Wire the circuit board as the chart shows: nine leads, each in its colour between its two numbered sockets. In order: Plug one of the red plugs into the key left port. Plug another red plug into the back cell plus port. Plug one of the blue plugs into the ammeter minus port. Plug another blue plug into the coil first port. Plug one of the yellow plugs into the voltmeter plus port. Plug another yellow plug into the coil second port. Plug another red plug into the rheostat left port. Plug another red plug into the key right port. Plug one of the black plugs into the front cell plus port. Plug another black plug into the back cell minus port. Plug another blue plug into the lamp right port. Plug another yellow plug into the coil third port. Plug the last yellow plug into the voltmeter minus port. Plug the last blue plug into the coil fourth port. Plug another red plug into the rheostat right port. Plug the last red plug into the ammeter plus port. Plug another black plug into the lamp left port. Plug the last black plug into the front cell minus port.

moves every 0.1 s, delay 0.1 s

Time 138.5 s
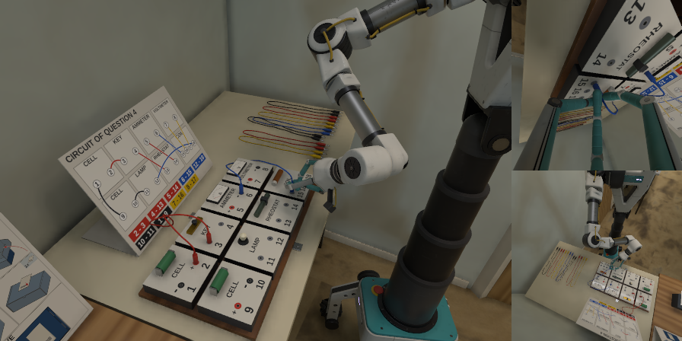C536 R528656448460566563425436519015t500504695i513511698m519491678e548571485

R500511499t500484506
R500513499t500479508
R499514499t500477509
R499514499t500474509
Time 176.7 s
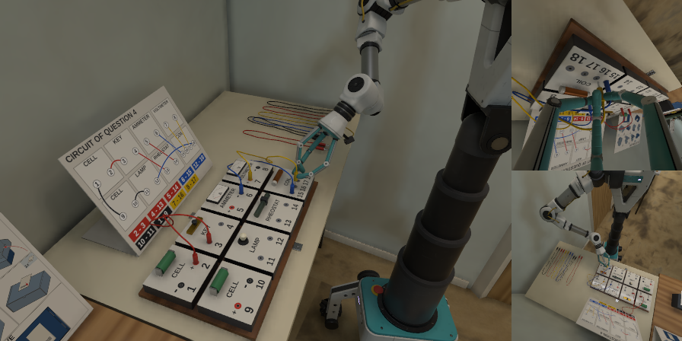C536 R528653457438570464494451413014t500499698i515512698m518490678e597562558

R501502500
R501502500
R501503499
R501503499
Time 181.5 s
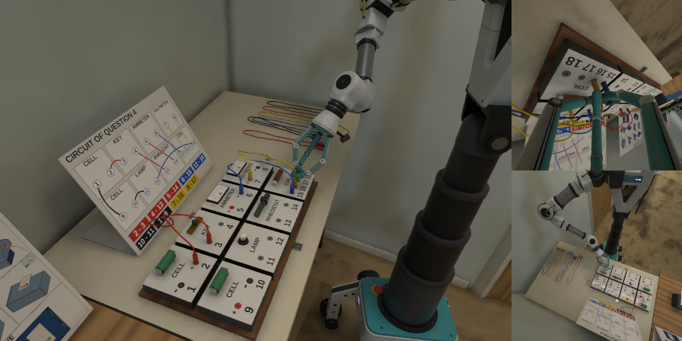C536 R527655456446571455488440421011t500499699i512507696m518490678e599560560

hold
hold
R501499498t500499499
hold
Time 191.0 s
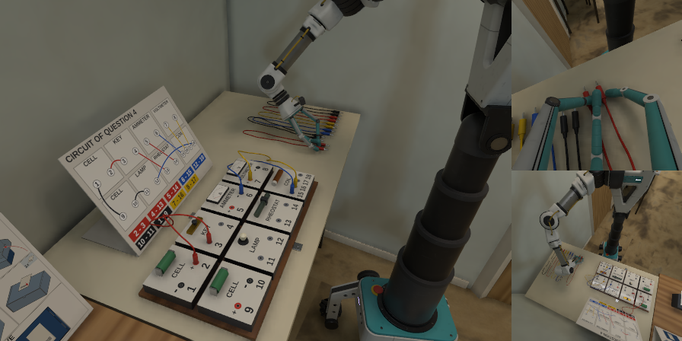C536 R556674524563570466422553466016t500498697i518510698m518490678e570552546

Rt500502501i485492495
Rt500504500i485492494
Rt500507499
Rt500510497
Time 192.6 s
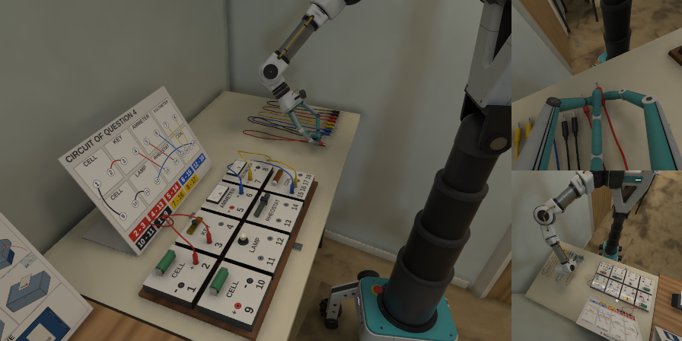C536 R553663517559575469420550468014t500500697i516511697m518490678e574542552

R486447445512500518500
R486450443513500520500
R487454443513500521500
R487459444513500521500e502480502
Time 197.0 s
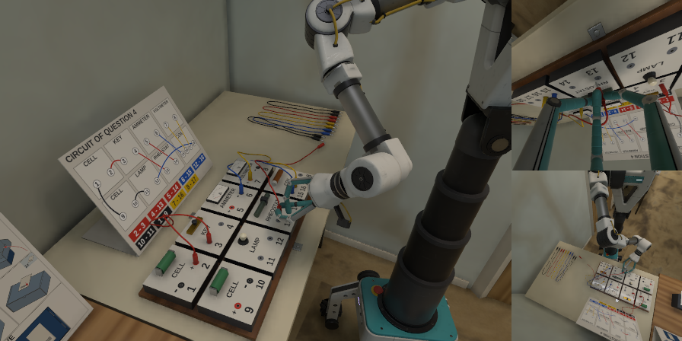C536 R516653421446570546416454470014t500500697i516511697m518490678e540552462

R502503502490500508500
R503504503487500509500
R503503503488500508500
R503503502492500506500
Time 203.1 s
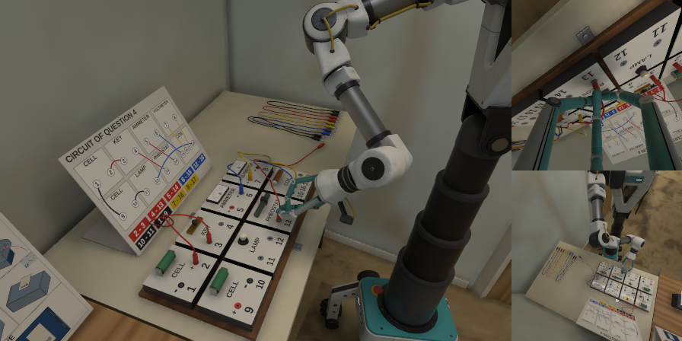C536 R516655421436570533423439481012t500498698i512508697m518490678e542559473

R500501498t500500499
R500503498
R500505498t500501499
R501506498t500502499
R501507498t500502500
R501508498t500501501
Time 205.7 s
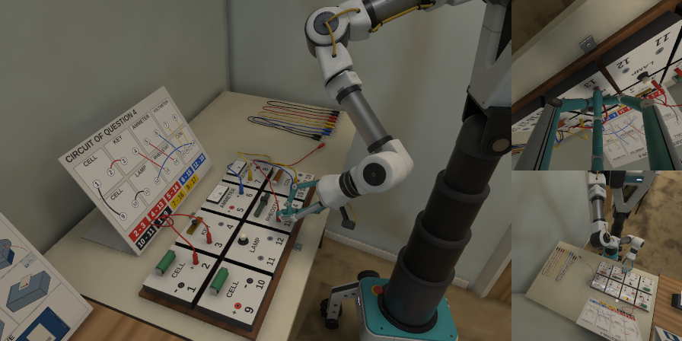C536 R518658419436570532423439480013t500505695i508510696m519492679e542561472

Rt500489504
Rt500483505i502500499
Rt500479506i513508500
Rt500490502i510511499
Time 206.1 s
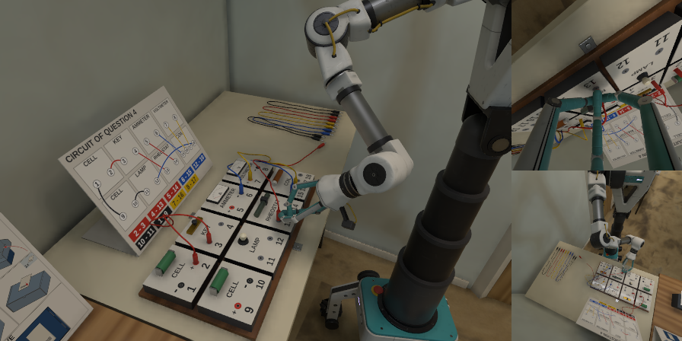C536 R517658419436570532423439481014t500492700i510507695m518490678e542561472

Rt500505498i511512499
Rt500512497i506503502
Rt500510497i503497504
Rt500505499i499494504
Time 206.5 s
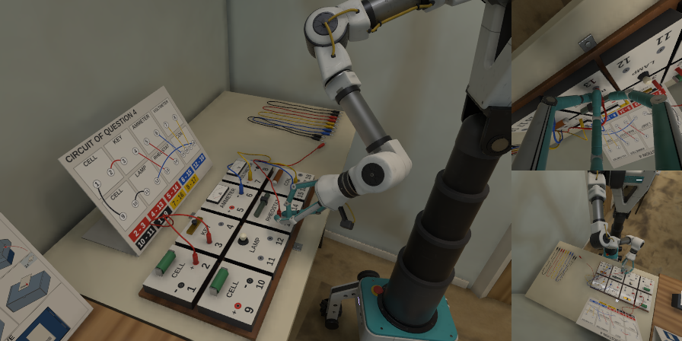C536 R517658420436570532423439481024t500495699i523519696m518490678e542561472

Rt500504499
Rt500505499i498498501
Rt500506498i499499500
Rt500506498
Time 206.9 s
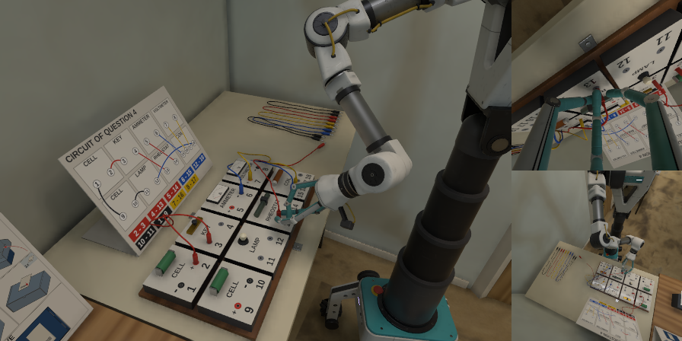C536 R517659420436570532423439481019t500498698i521513699m518490678e542561472

Rt500506498
Rt500505498
Rt500503498
Rt500502498
R500498499t500500499
R499496501t500499500
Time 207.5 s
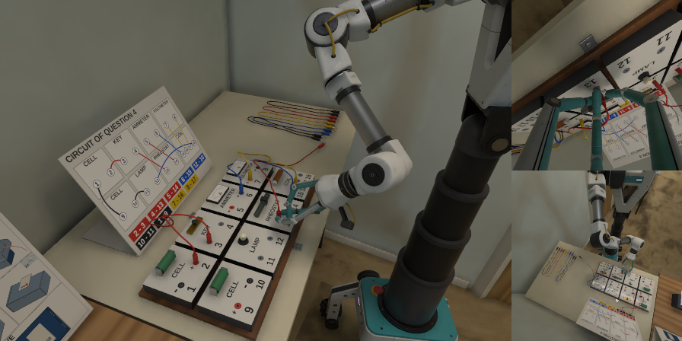C536 R517659420436570532423439481017t500500697i521513699m518490678e542561472

R498494503t500499501
R496492503501500500500t500500501
R495492503t500501501
R495493501t500502501
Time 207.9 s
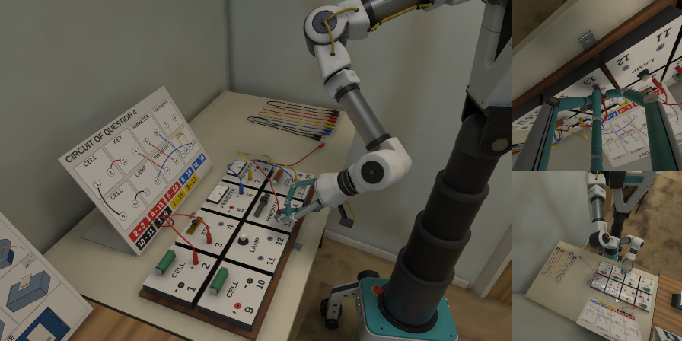C536 R516657421436570532423439480019t500497698i521513699m518490678e542559473

R496495500t500504500
Rt500505498
R500498499t500504497
Rt500500498
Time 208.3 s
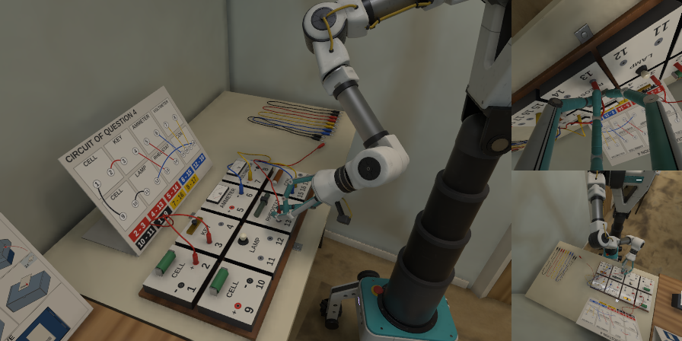C536 R515656421436570533423439480018t500501698i521513699m518490678e541559473

Rt500498500
Rt500498501i500499501
Rt500498501
R503499499
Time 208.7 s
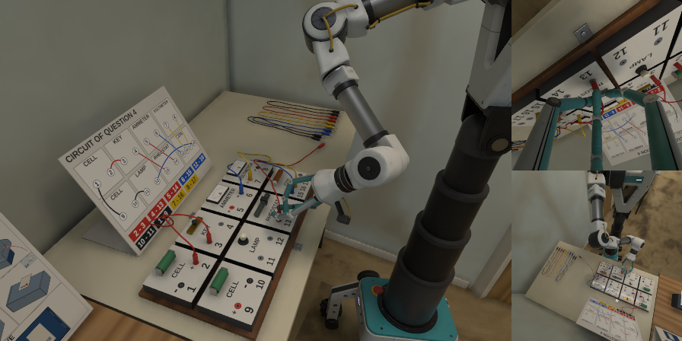C536 R515655421436570533423439480018t500499697i521512700m518490678e541558474

R505499498
R506500497
hold
hold
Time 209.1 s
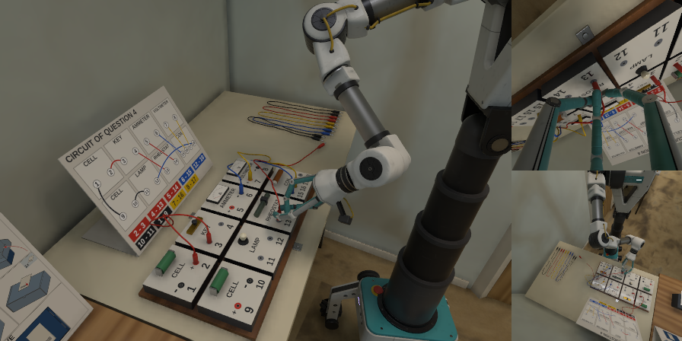C536 R516655421436570533423439480018t500499697i521512700m518490678e542559473

hold
R501499499
hold
Ri495497501
Ri488493496
Ri488493496
Ri488493496
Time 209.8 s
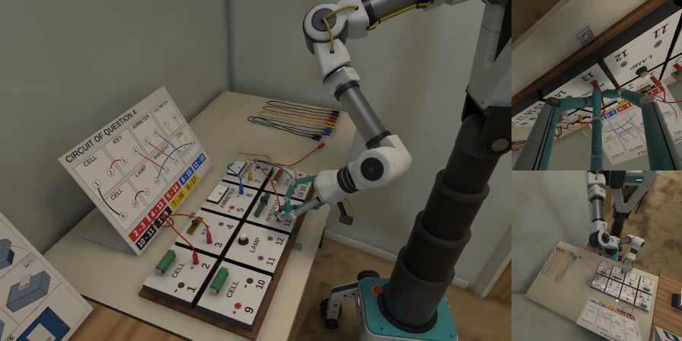C536 R516655421436570533423439480013t500499698i514509699m518490678e542559473

Ri489493496
hold
hold
hold
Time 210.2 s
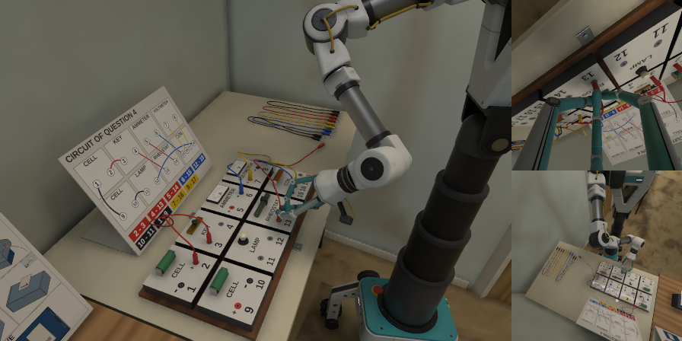C536 R516655421436570533423439480012t500498698i513507698m518490678e542559473

Rt500501500
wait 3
R500501499
R500502498
R499504498t500501500
R500506498
R500507499
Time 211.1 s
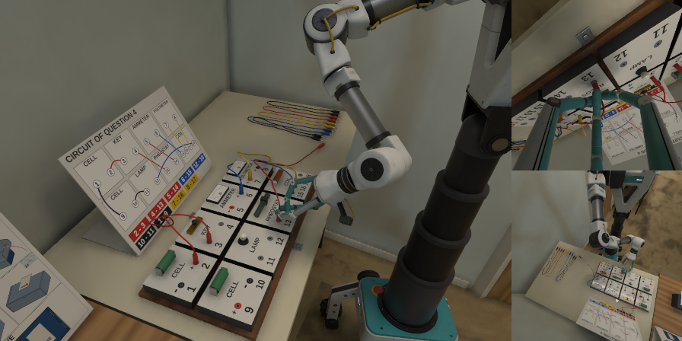C536 R516656421436570533423439480012t500500697i513509698m518490678e542559473

R501508499
R501508499
R500509498t500496502e501502496
R500510498t500491504
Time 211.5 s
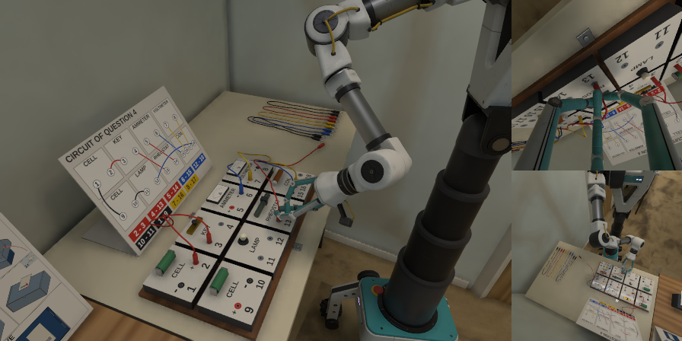C536 R516657421436569533424439480015t500504696i513512698m519491678e542560472

R500511498t500486505
R500513498t500481507
R500514498t500476508
R501516498t500473509
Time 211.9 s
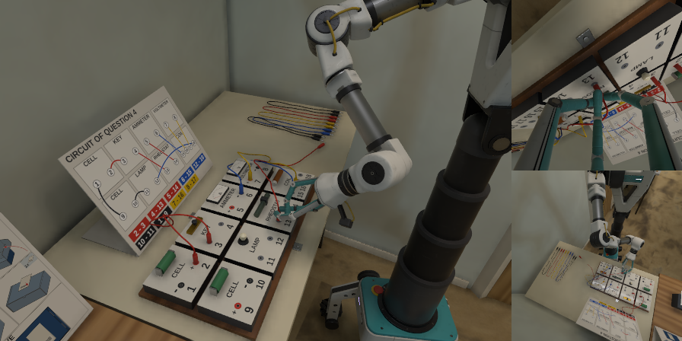C536 R516657421435569533424438480016t500504695i513512698m519491678e542560472

hold
R499512498500500498500
R499509498
R498504498
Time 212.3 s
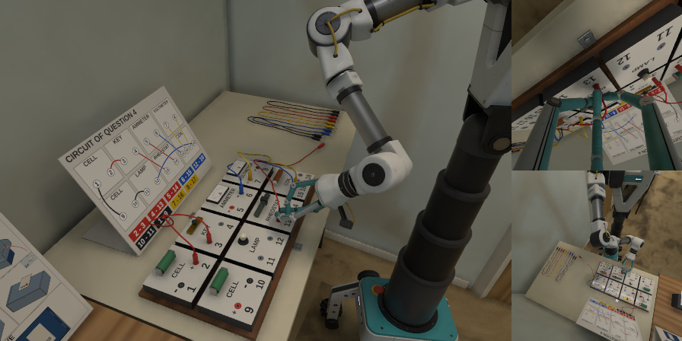C536 R516658421435569533424438480013t500501696i513511698m518490678e543561471

R498500499
R498498499
R499499500t500500501
Rt500503499
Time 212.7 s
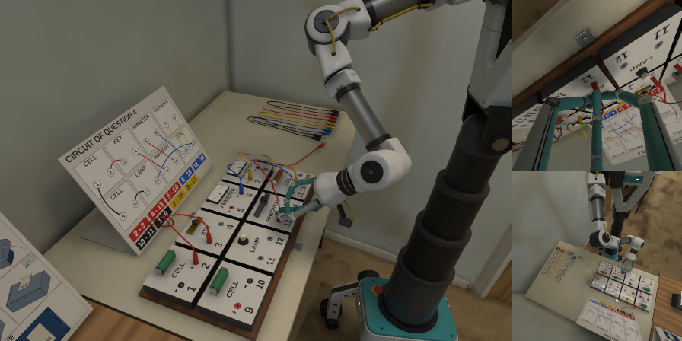C536 R516656421436569533423439480013t500496699i513507698m518490678e542560472

Rt500506498
R500500499t500506498
Rt500506498
hold
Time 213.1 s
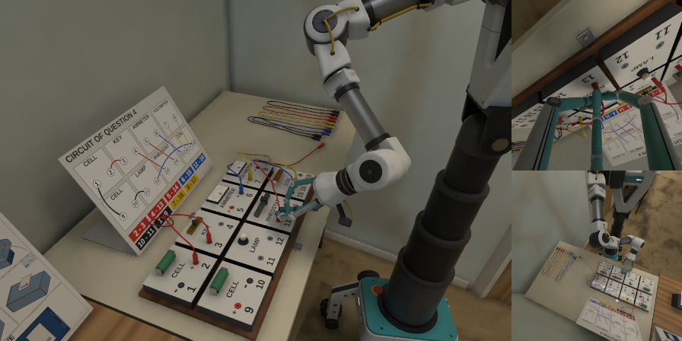C536 R516657421437570533423439480011t500499697i512508698m518490678e542560473

Rt500504499i514508500
Rt500503499i513507499
Rt500501499i512507498
Rt500499500i505503500
Rt500497501i499500501
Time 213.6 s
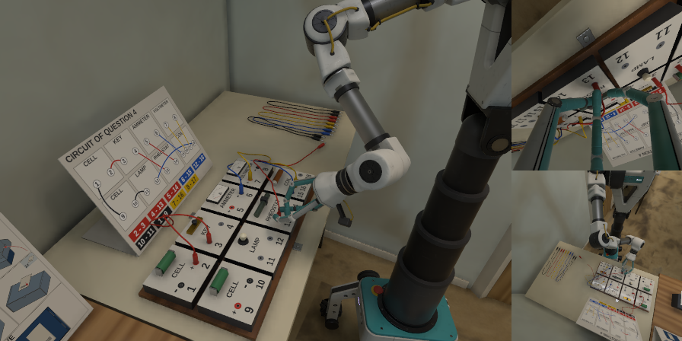C536 R516657421437570533423439480021t500500697i525515697m518490678e542560473

Rt500496501i497498501
Rt500496502i496498501
R501500499
hold
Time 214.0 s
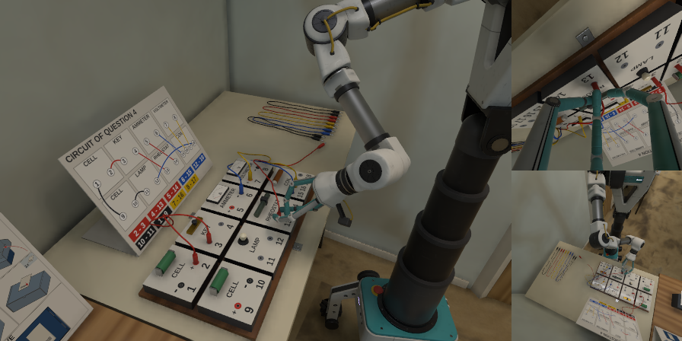C536 R516657421436570533423439480020t500498698i522514698m518490678e542560473

hold
Rt500499501
hold
Rt500499500
hold
R501499499t500499499
R506494496
R512486494e498494497
R515470495501499498500e494484502
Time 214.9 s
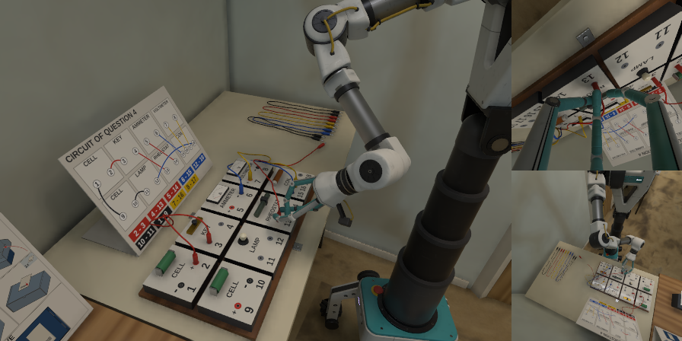C536 R516656420437570533423439480020t500498697i522514699m518490678e542560472

R516457500501497495500t500501500e490473511
R513449512501494490500i501500500e487461530
R510450526502490485500i501499501e487452549
R508460539502488482500e492452562
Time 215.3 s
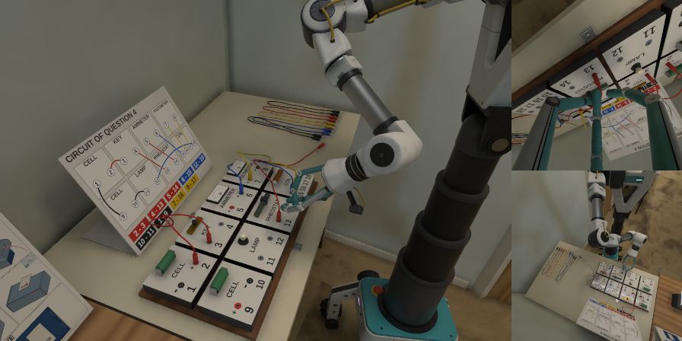C536 R521644421440574531420444477019t500498697i522514699m518490678e538549479

R508471546503487480500e498455568
R509481548503487479500e504459568
R509487547502487479500e510464566
R509491546502487479500e514466563
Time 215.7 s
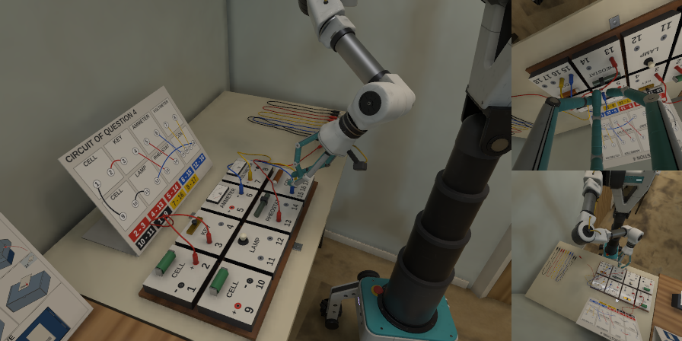C536 R524635435453585525414463464020t500499697i523513699m518490678e539535501

R508493544502487479500e517468558
R507495543502487479500
R507496542502487479500
R507497541502487479500
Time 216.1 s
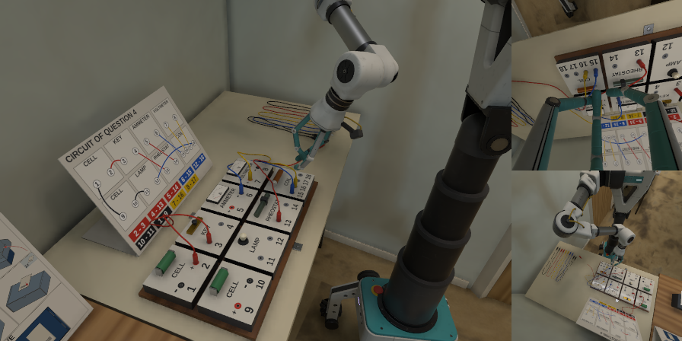C536 R528634450470593521415484450020t500499697i523513699m518490678e545526518

R506498540503487479500
R506499540503487479500
R506501539503487479500
R506502539502487479500e515483522
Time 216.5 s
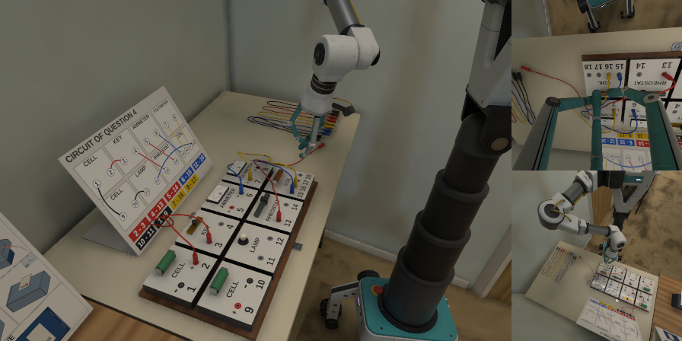C536 R531634463489597520421504438020t500499697i523513699m518490678e551520529

R506504538502487479500e514496520
R506505538502487479500e514506520
R506507538502487479500
R506509539503487479500
